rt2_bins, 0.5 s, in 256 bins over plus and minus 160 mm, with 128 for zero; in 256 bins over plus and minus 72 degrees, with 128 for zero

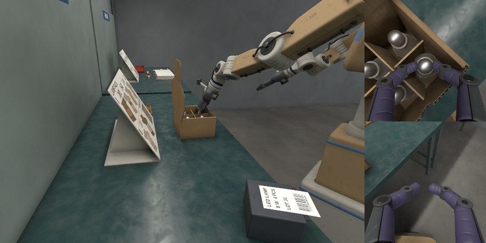R 463 -94 176, 77 1 -64, 2 -100 0, 12, tips 0 -16 144, 0 13 144. L 603 214 78, 46 12 -88, 26 -97 0, 22, tips 0 19 146, 0 -19 146. Base. Camera -33 917 422, 67 -63 -39, -68 -74 2

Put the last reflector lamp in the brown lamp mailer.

0 128 128 128 128 128 128 211 128 123 130 128 135 131 128 128 128 128 128 128 199 128 130 128 128 126 128 128 128 128
